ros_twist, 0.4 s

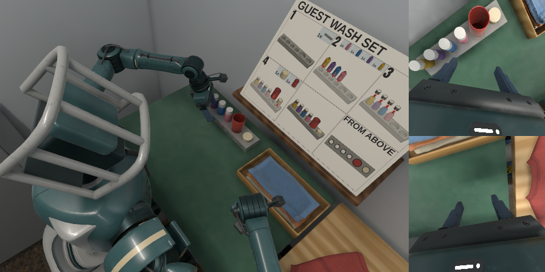R 328 -275 121, 17 0 -99, 0 -100 0, 64. L 516 142 139, 24 -25 -94, -73 -68 -1, 85. Base. Camera 41 -383 939, 38 45 -81, 79 -61 4

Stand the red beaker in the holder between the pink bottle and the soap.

right_twist: {linear: {x: 0.000, y: 0.000, z: 0.000}, angular: {x: 0.00, y: 0.00, z: 0.00}}
right_gripper: {position: 0.064}
left_twist: {linear: {x: -0.115, y: 0.081, z: -0.002}, angular: {x: 0.04, y: 0.05, z: 0.33}}
left_gripper: {position: 0.089}
cmd_vel: {linear: {x: 0.000, y: 0.000}, angular: {z: 0.000}}
